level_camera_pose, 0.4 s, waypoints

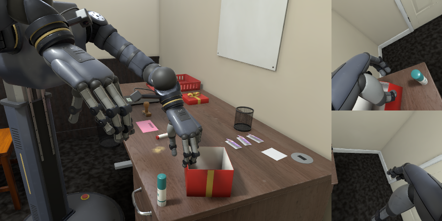R -114 174 380, 0 100 0, 91 0 -42, 96, tips 15 -12 123, 21 106 124, 4 106 125, -13 107 122, -28 104 102. L 44 364 575, 0 100 1, -56 0 83, 43, tips 15 -18 124, 23 -77 125, 6 -75 125, -10 -40 65, -22 -39 59. Camera 503, 0 37 93, 100 -1 0
R471543345500600500591500458096t500500500i500500500m500500500r500500500l500500500 L511591394500600501444500583043t500500500i500500500m500500500r500500500l500500500

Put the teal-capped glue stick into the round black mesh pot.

L498592386500600500462500592042i500502500r500500501l500500501
